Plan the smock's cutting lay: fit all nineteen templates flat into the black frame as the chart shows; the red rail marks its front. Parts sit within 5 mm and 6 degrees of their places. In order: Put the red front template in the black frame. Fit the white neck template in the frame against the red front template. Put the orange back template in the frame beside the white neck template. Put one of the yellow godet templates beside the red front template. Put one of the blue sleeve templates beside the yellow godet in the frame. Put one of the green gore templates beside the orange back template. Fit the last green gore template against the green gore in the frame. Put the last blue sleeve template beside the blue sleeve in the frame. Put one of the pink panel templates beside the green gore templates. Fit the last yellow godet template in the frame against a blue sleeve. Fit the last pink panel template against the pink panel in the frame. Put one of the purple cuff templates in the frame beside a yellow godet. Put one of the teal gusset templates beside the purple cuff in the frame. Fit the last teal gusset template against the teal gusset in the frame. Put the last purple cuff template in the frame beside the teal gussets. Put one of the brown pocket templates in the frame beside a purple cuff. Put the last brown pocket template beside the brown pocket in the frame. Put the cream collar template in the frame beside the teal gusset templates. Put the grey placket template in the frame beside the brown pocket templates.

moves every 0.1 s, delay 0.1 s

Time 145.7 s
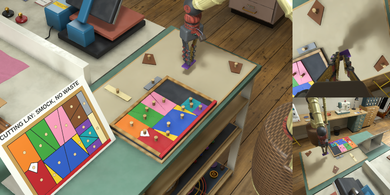C544 R542811636499600502586500551012e602680575

R490498446499501501500
R490498445499502501500
R491499446
R491501449499501500500
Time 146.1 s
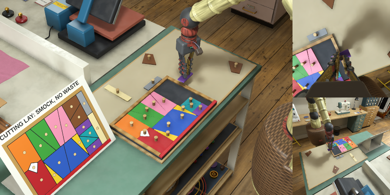C544 R537811613499600502587500549012e602675563

R492504455499501500500
R494508467
R497510479
R499506490
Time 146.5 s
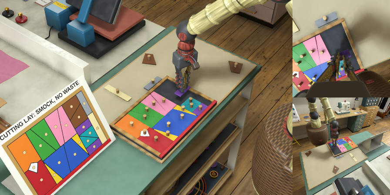C544 R533813595499600502588500548012e601674555

R501501497
hold
hold
hold
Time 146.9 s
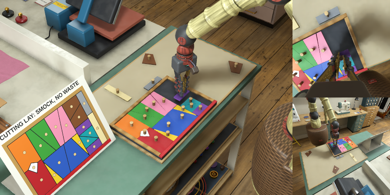C544 R532815592499600501588500548012e600675555

hold
R502499501
hold
R502499501
hold
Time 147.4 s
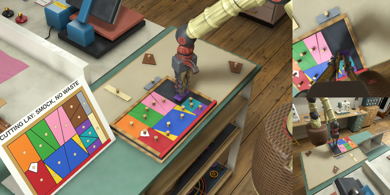C544 R532815592499600501588500548012e600675555

hold
R501505500
R501512500
R502515500
R501511501500501501500
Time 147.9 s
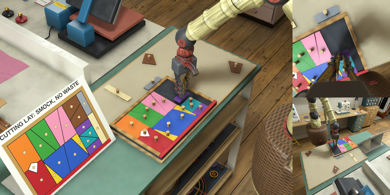C544 R532819593499600501588500548012e599676556

R502506500
R502503500
R502501499
R502501498
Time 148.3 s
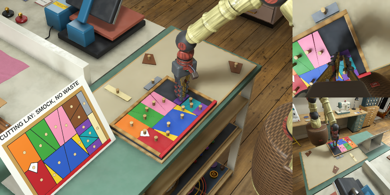C544 R532822593498600501588501547012e597678557

R502501498
R502501499
hold
R501499501
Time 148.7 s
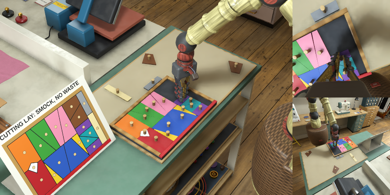C544 R532823592499600501588501547012e597678557

hold
hold
R501499500500500500513
hold
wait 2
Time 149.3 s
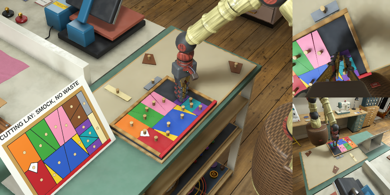C544 R532823592499600501588501547014e596678557

hold
hold
R502496500
R504485502
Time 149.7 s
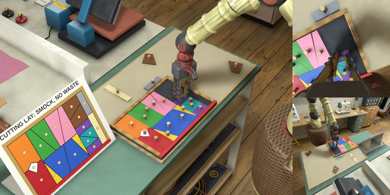C544 R532823592499600501588501547025e596678557

R509474507
R522474519500499500500
R536483531500498500500
R543491538500497500500
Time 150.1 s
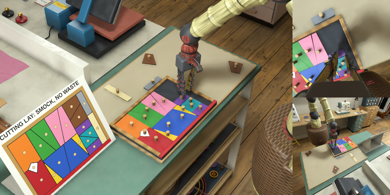C544 R538815597499600501588501548025e602674556

R545496540500497499500
R545499540500497499500
R546500540500496499500
R546499540500496499500
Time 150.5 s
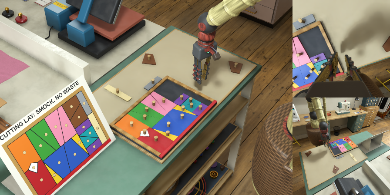C544 R556814613498600500586502552025e611672561

R546498540501496499500
R546499540501496499500
R545499540501496499500
R545499540501497499500
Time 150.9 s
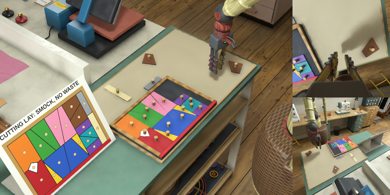C544 R575814629498600500582501557025e619672567

R545500540501497499500
R543503538501497499500
R539508534501497499500
R529512525501497499500
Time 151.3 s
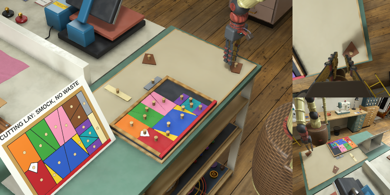C544 R593815644499600500580501560025e625673575

R518515515
R508510506
hold
hold
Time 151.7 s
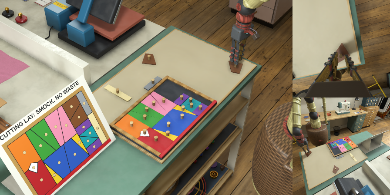C544 R600820650499600500579501562025e627677581

R500499498
hold
hold
hold
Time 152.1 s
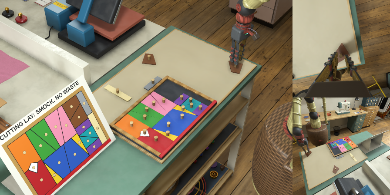C544 R600820650500600500579500562025e627677581

R499499499
hold
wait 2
R501505498
R501511497
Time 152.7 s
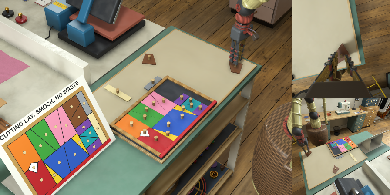C544 R600820650500600500579500562025e627677581

R501513497
R500509498
R500505499
hold
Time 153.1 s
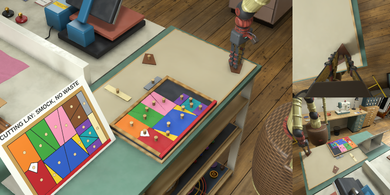C544 R600825649500600500579500562025e626679584

hold
R501498498500500500475
hold
R500498499
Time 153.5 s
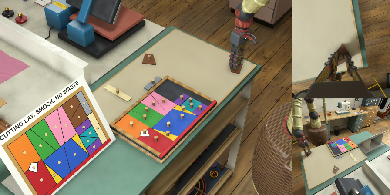C544 R600826649500600500579500562025e625679584

hold
hold
hold
hold
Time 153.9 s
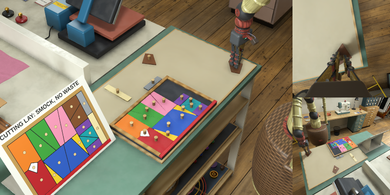C544 R600826649500600500579500562013e625679584

hold
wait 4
R501497498
hold
hold
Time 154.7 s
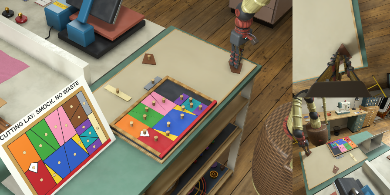C544 R600826649500600500579500562012e625679584

hold
hold
R500485499
R498472498
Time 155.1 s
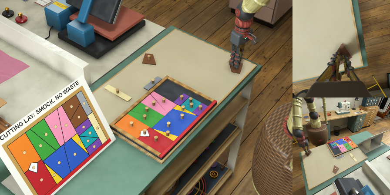C544 R600825649500600500579500562012e626679584

R488463492
R476466482500501500500
R464476474500503499500
R457488470499505500500
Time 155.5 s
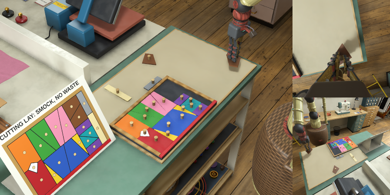C544 R593812645500600501579500561012e626673576

R454496468499506500500
R454498468499506501500
R455499467499506501500
R455499467499507501500
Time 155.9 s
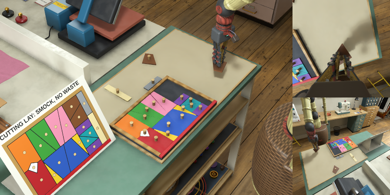C544 R574811633501600501584499554012e620672570

R454499467500507501500
R454499468500507501500
R455499468499507501500
R455499468499507501500
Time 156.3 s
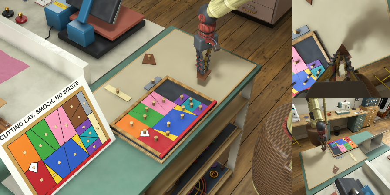C544 R554811620501600501589499546012e612673565

R455499468500507502500
R455499468500506502500
R458501470499506501500
R462504474499506501500
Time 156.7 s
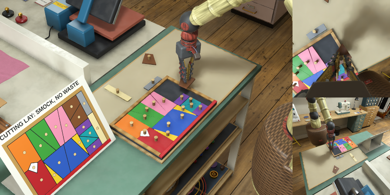C544 R535811607500600501593499537012e603675561

R472508481499504501500
R482510488500502501500
R493507494
R499501498500501501500
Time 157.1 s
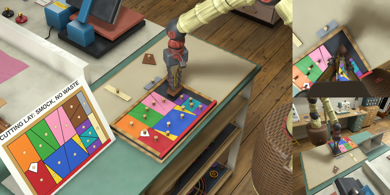C544 R524815600500600501595499532012e594678560

R502498500
hold
hold
hold
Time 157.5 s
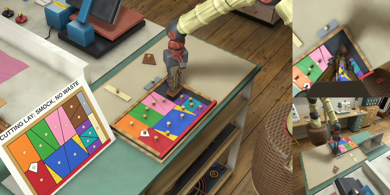C544 R524815600500600501595500532012e594679560

R501499501
hold
hold
hold
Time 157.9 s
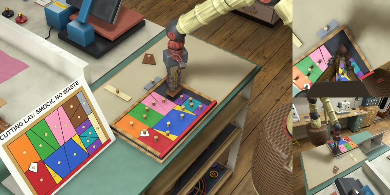C544 R524815601500600501595500532012e594679560

R502505501499500501500
R502512501
R502515501
R501511500
R502506500
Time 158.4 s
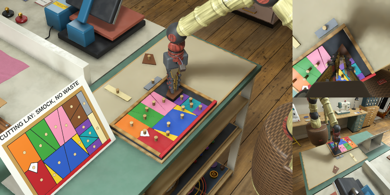C544 R524819601499600499595501532012e592681562

R502503499
R502501498
R502501497500499500500
R502500498
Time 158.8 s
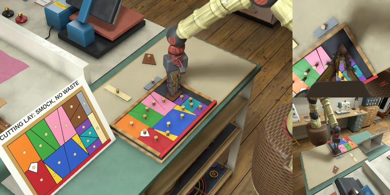C544 R524822600499600500595501532012e591682562

R502501499
hold
hold
hold
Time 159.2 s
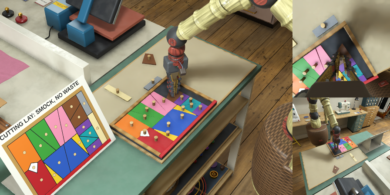C544 R524823600499600500595501533012e591682562

R501498500
hold
hold
R502497500
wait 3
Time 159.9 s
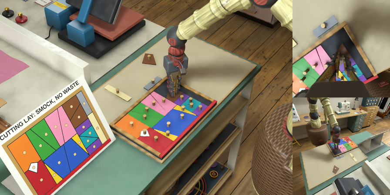C544 R524822600499600500595501533012e591682562

R501499500500500500513
hold
hold
hold
hold
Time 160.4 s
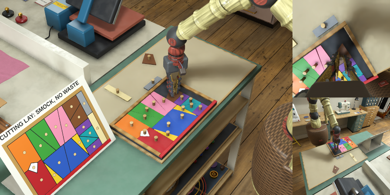C544 R524823600499600500595501533017e591682562

hold
R501496500
R500486503
R498476508
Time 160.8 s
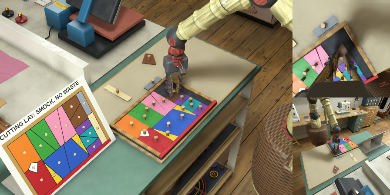C544 R524822600499600500595501533025e591682562

R492475523500497501500
R485482538500494500500
R481492549500491500500
R478497551500489500500
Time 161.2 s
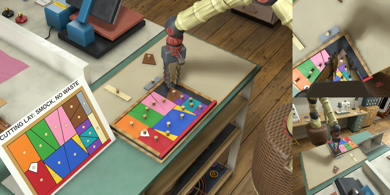C544 R521814608499600500593501536025e592681565

R480499551500488500500
R480497550501488500500
R480498550501488501500
R480498550501487501500
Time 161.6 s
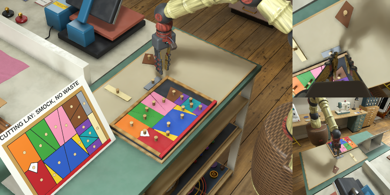C544 R512814630500600499586501551025e585691576

R480499551501487501500
R480500550501488501500
R481503547501488501500
R484507542501489501500
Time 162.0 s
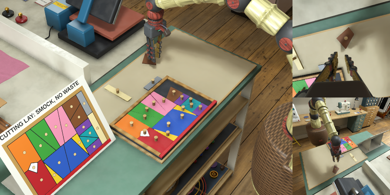C544 R504814651500600499575501566025e578704589

R489512530502491501500
R494514518502494501500
R498508507
hold
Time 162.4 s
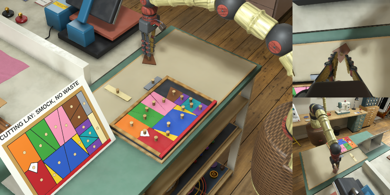C544 R498819665500600500566500575025e573717597

R501498499
R501499499500500500500
R501499500
hold
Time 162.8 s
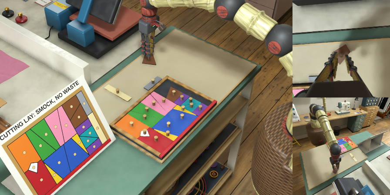C544 R498820665499600500566500575025e573718597

R502500499
R502505499
R502511500
R502513500
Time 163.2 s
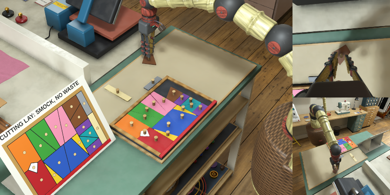C544 R498820665500600500566500575025e573719597

R502511500
R502505500
hold
hold
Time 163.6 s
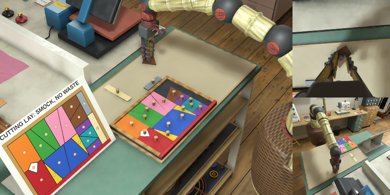C544 R498826666500600500566500575025e572721598

R501497499500501500475
hold
R501498500
hold
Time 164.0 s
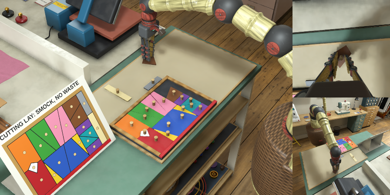C544 R498825665500600500566500575025e572721598

hold
hold
hold
hold
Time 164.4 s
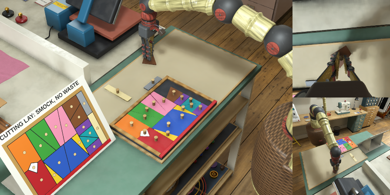C544 R498825666500600500566500575013e572722598

hold
hold
R502484499
R503470497
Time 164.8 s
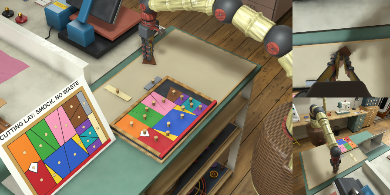C544 R498825666500600500566500575013e572722598

R506461485500502501500
R511465468500505500500
R515476454500509500500
R517487447499512499500
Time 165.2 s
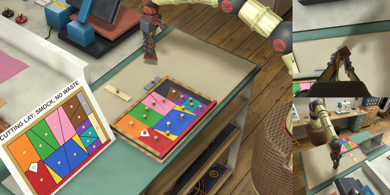C544 R500812657499600501570500572013e575709592

R517497444499514499500
R517498445499515499500
R517499444499515499500
R518498444499514500500
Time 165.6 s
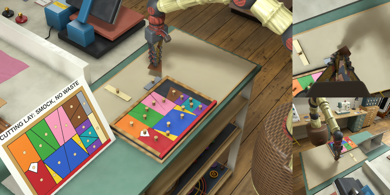C544 R506811634499600501583500556013e581694579

R517500447499514500500
R516503452498514500500
R512508464498511499500
R508510477499508499500
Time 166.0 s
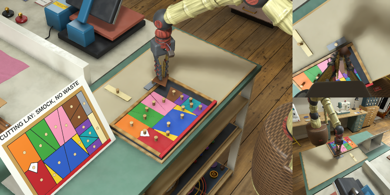C544 R512812613499600501592501539013e586685567

R504507490
hold
hold
R502497500500500501500
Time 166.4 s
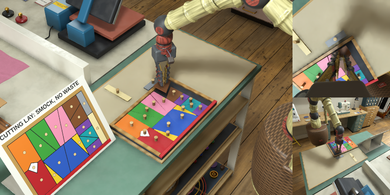C544 R513815609500600500594500534013e586685565

hold
hold
R501506500
R501513500
